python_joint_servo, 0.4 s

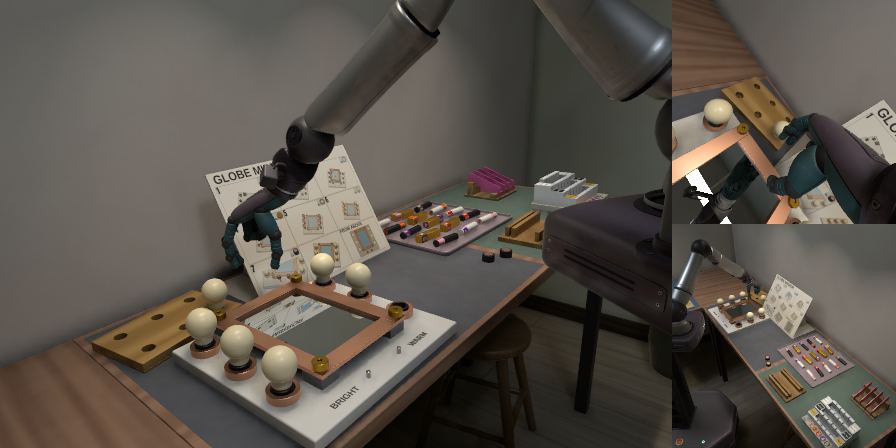R joints -65 50 -11 83 35 12 -29, 388 551 128, -1 0 -100, 53 85 0, 57, tips 15 10 124, 24 83 126, 6 83 125, -10 41 65, -22 40 59. Torso joints 731. Base. Camera -400 588 436, 93 -22 -31, -25 -97 -6
arm.servo_j([-1.137, 0.877, -0.198, 1.443, 0.606, 0.218, -0.498])
arm.gripper.move(0.057)
arm.move_thumb(0.015, 0.010, 0.124)
arm.move_index(0.024, 0.083, 0.126)
arm.move_middle(0.006, 0.083, 0.125)
arm.move_ring(-0.010, 0.041, 0.065)
arm.move_little(-0.022, 0.040, 0.059)
torso.move(0.731)
base.move(0.000, 0.000, 0.000)

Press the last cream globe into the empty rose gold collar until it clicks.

arm.servo_j([-1.176, 1.174, -0.392, 0.969, 0.632, 0.431, -0.308])
arm.move_thumb(0.015, 0.011, 0.124)
arm.move_ring(-0.010, 0.040, 0.066)
arm.move_little(-0.021, 0.040, 0.058)
